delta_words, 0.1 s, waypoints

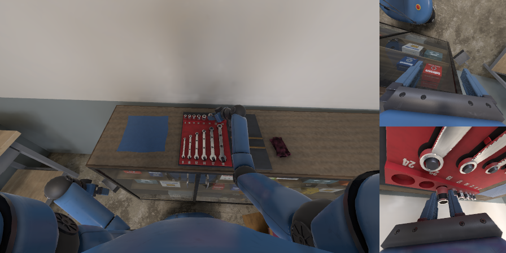R 142 683 597, -47 73 50, -73 0 -68, 28. L -460 741 152, -1 99 12, -100 0 -4, 94. Base. Camera 1743, 0 80 60, 100 0 0

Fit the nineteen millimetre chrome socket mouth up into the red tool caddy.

R right 1 down 3 near 1 tipaway 0 close 28 L up 1 B500500500
